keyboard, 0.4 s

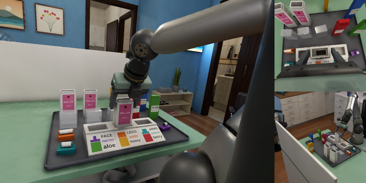R -32 159 491, -23 86 47, 90 1 43, 74. Base. Camera 277, 2 22 98, 100 -9 0

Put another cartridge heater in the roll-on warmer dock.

> r30
